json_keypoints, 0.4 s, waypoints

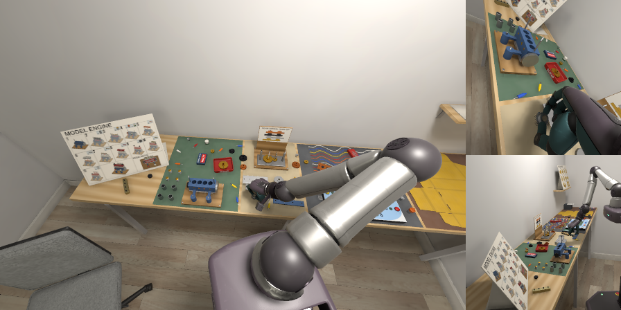R 378 -69 68, 3 1 -100, 90 43 3, 6, tips 17 32 106, 18 62 108, 6 44 64, -10 41 57, -22 41 52. Base. Camera 15 132 879, 61 -16 -78, -25 -97 0
{"arm": {"points": [375.4, -70.8, 187.6, 366.8, -75.1, 67.3, 390.1, -63.8, 68.0], "thumb": [17.4, 31.9, 106.2], "index": [17.8, 61.8, 108.0], "middle": [6.4, 43.9, 63.6], "ring": [-9.9, 41.2, 57.2], "little": [-21.6, 41.1, 51.8]}, "base": [0.0, 0.0, 0.000]}

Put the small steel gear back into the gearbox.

{"arm": {"points": [436.1, -114.7, 250.6, 429.9, -117.5, 130.3, 447.9, -108.8, 130.9], "thumb": [17.9, 39.3, 102.8], "index": [18.9, 54.5, 104.3], "middle": [6.4, 45.1, 62.4], "ring": [-10.4, 41.6, 56.8], "little": [-21.5, 41.8, 51.1]}}
